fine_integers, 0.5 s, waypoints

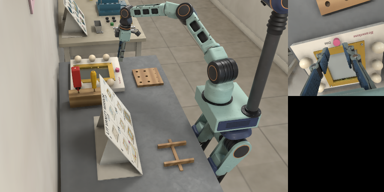R 420 -548 135, 15 -1 -99, 0 100 -1, 38. Base. Camera 674 1152 1109, -19 -78 -59, -98 21 3
41958,-54751,13502,56,29902,-167,3845,0,0,0

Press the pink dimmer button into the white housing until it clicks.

37168,-54697,18748,72,29879,-152,3844,-4,8,0
